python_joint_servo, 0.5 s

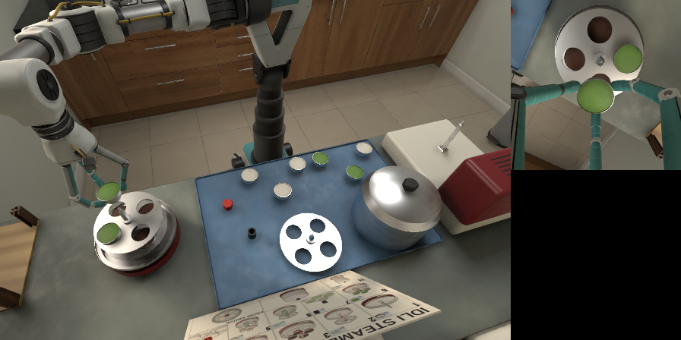R joints 124 82 -111 71 -90 102 -99, 458 -625 195, 0 1 -100, -5 -100 -1, 48, tips 0 -32 199, 26 15 200, -26 15 199. Torso joints 340. Base. Camera 922 -424 734, -58 22 -79, 36 93 -1
arm.servo_j([2.166, 1.437, -1.930, 1.237, -1.566, 1.772, -1.736])
arm.gripper.move(0.048)
arm.move_thumb(0.000, -0.032, 0.199)
arm.move_index(0.026, 0.015, 0.200)
arm.move_middle(-0.026, 0.015, 0.199)
torso.move(0.340)
base.move(0.000, 0.000, 0.000)

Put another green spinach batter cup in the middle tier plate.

arm.servo_j([2.056, 1.471, -1.956, 1.258, -1.553, 1.631, -1.744])
arm.gripper.move(0.034)
arm.move_thumb(0.000, -0.024, 0.197)
arm.move_index(0.016, 0.008, 0.197)
arm.move_middle(-0.016, 0.009, 0.196)
